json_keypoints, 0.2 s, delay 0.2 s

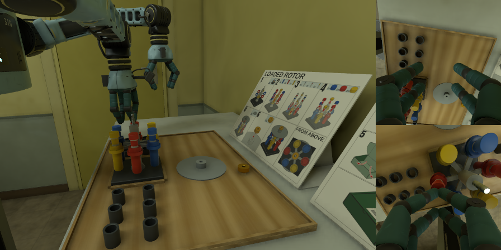R 395 -25 155, 2 0 -100, -25 -97 0, 0, tips 18 -6 130, 19 6 130, -19 6 131, -19 -5 131. L 515 128 229, 0 0 -100, 99 14 0, 44, tips 18 30 131, 19 -30 131, -19 -30 131, -19 30 131. Base. Camera 449 -638 301, 19 94 -28, 98 -21 -3
{"right": {"points": [393.1, -25.3, 274.7, 398.0, -15.6, 154.8, 393.0, -35.0, 154.7], "thumb": [18.3, -5.8, 130.0], "index": [18.6, 6.4, 129.8], "middle": [-18.6, 6.1, 131.1], "ring": [-18.6, -5.5, 131.3]}, "left": {"points": [514.2, 128.0, 348.7, 546.8, 132.0, 228.8, 482.9, 123.2, 228.5], "thumb": [18.4, 30.3, 130.8], "index": [18.6, -30.3, 131.0], "middle": [-18.6, -30.0, 131.2], "ring": [-18.6, 29.9, 130.8]}, "base": [0.0, 0.0, 0.000]}

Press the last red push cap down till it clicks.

{"right": {"points": [396.0, -25.9, 276.4, 398.9, -16.1, 156.4, 393.9, -35.5, 156.4], "thumb": [18.3, 1.2, 128.0], "index": [18.6, -3.6, 126.8], "middle": [-18.6, -4.6, 126.3], "ring": [-18.6, 5.2, 126.6]}, "left": {"points": [516.6, 128.0, 347.7, 548.9, 132.0, 227.8, 485.1, 123.2, 227.7], "thumb": [18.4, 30.4, 130.8], "index": [18.6, -30.2, 130.8], "middle": [-18.6, -30.3, 130.6], "ring": [-18.6, 30.2, 130.7]}}
